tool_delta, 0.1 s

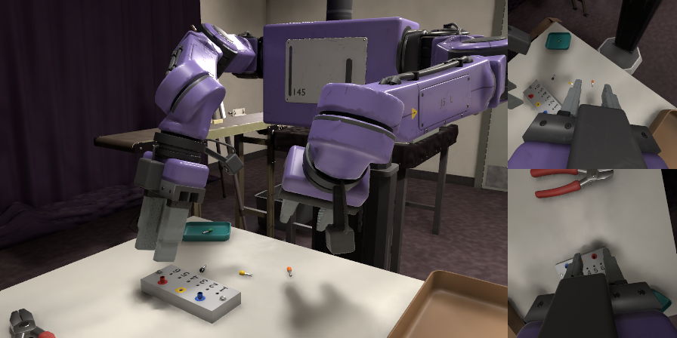R -133 239 539, -23 95 -21, -67 0 74, 40. L 69 200 556, -13 69 71, 97 22 -4, 40. Camera 1113, 0 24 97, 100 0 0

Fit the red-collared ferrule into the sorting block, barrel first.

R508501473500500500507 L500500500
